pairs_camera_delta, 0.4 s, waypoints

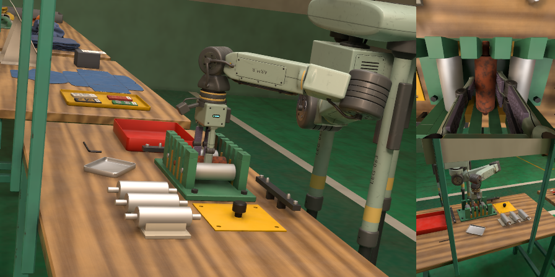R -9 54 1692, -13 97 21, -31 -24 92, 39. Base. Camera 474, 13 -97 -22

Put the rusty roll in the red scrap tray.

position x=+9 y=-85 z=-13 grip=-39 | base forward=+0 left=+0 turn_left=+0.0
